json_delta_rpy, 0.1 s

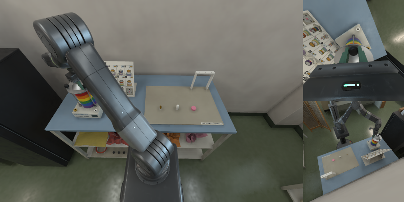R 484 445 1038, 0 0 -100, -88 47 0, 27. Base. Head 1 49. Camera -91 5 1571, 65 1 -76, 2 -100 0

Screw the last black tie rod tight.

{"arm": {"rotation": {"roll": 0.0, "pitch": 0.0, "yaw": 0.4}, "grip": 0.21}}
